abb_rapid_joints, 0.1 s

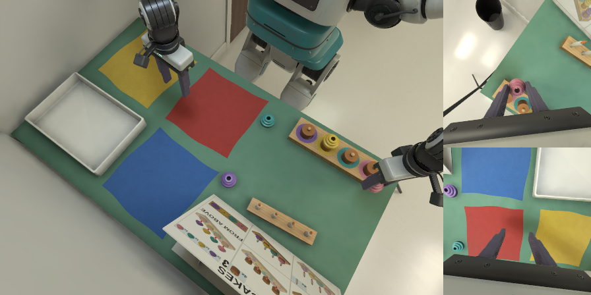R joints 98 27 -89 92 -82 94 -115, 476 -105 915, 0 0 -100, 0 -100 0, 64. L joints -4 126 -21 109 121 -58 54, 345 494 877, 1 0 -100, 77 -64 0, 46. Torso joints 283. Base. Camera 749 289 1590, -28 -23 -93, -64 77 0
T_ROB_R: MoveAbsJ [98.4,27.4,-89.4,91.9,-82.4,94.4,-115.2], vmax, fine, tool0;
T_ROB_R: g_MoveTo 63.8;
T_ROB_L: MoveAbsJ [-4.0,126.1,-20.6,108.7,121.1,-58.4,54.3], vmax, fine, tool0;
T_ROB_L: g_MoveTo 46.1;
Set_torso [282.5];
Set_base [0.0,0.0,0.0];

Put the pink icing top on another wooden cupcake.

T_ROB_R: MoveAbsJ [98.5,27.4,-89.4,91.9,-82.5,94.4,-115.1], vmax, fine, tool0;
T_ROB_L: MoveAbsJ [4.2,128.0,-29.4,115.5,119.8,-56.5,54.7], vmax, fine, tool0;
T_ROB_L: g_MoveTo 38.5;
Set_base [-0.1,0.0,0.0];
